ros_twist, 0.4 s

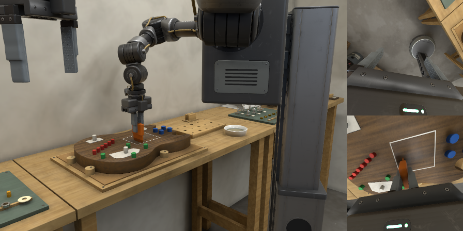R 432 -197 114, 0 1 -100, -53 -85 -1, 15. L 322 461 403, 0 0 -100, 0 -100 0, 110. Base. Camera 33 863 443, 23 -94 -24, -97 -23 -1

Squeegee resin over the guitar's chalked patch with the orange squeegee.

right_twist: {linear: {x: -0.082, y: -0.132, z: 0.000}, angular: {x: 0.00, y: 0.00, z: 0.00}}
right_gripper: {position: 0.007}
left_twist: {linear: {x: 0.000, y: 0.000, z: 0.000}, angular: {x: 0.00, y: 0.00, z: 0.00}}
left_gripper: {position: 0.110}
cmd_vel: {linear: {x: 0.000, y: 0.000}, angular: {z: 0.000}}
